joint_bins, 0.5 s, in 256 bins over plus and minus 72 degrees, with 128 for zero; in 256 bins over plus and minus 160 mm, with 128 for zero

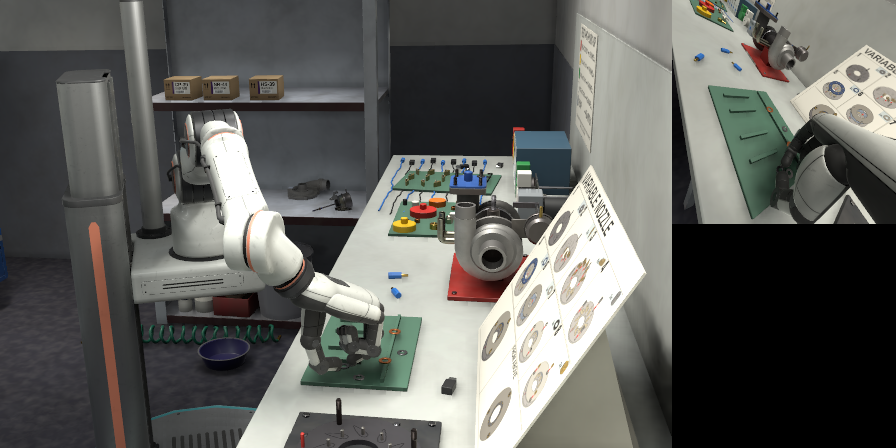R joints 86 60 46 8 102 -139, 254 -672 838, 6 2 -100, 97 25 6, 1, tips 25 49 155, 26 81 157, 9 63 95, -14 59 85, -31 57 76. Torso joints 427. Base. Camera 28 -1835 1450, 17 94 -30, 98 -19 -3

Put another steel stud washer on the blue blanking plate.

126 120 138 130 124 130 0 128 128 128 128 128 128 128 128 130 128 128 128 129 128 129 128 128 128 128
